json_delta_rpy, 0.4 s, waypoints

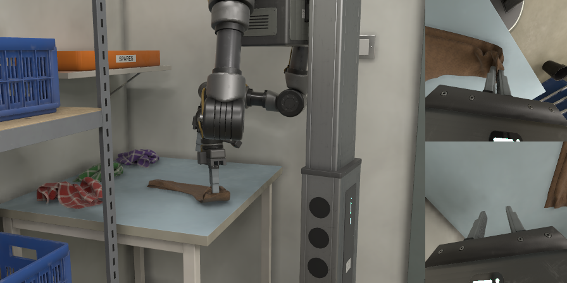R 424 -127 881, 17 3 -98, -16 99 0, 42. L 180 183 830, -11 11 -99, -72 67 16, 5. Base. Camera -557 1397 1236, 51 -84 -18, -85 -52 -1

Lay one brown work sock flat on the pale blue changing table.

{"right": {"position": {"x": -0.3, "y": -0.3, "z": 0.1}}, "left": {"position": {"x": 5.7, "y": -6.1, "z": -0.2}, "rotation": {"roll": 2.2, "pitch": 2.6, "yaw": 0.1}}, "base": {"forward": 0.1, "left": 0.0, "turn_left": 0.0}}
